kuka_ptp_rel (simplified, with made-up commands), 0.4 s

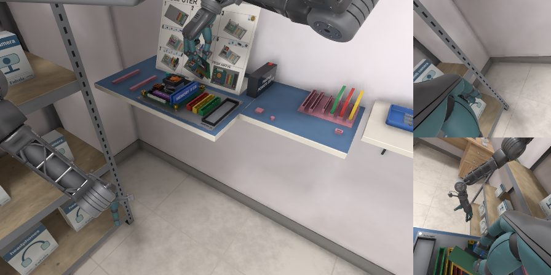R joints 34 42 -53 108 80 -88 -75, 378 -135 1050, 7 -10 -99, -60 79 -12, 4, tips 15 37 124, 24 56 125, 6 56 124, -10 43 55. L joints -9 8 -83 45 -48 -63 145, 75 111 632, -1 0 -100, -88 -48 1, 96, tips 15 12 123, 21 -106 124, 4 -106 125, -13 -107 122. Torso joints 576. Camera -371 -267 1364, 76 11 -64, 15 -99 0

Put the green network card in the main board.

R: PTP_REL {A1 4.73, A2 -15.36, A3 -7.39, A4 -8.85, A5 -2.15, A6 -3.94, A7 -4.69}
R: GRIP(0.0)
R: SET_thumb({thumb_x -1.9, thumb_y -6.2, thumb_z 3.2})
R: SET_index({index_x 0.4, index_y 1.9, index_z 1.2})
R: SET_middle({middle_x 0.3, middle_y 3.6, middle_z 1.9})
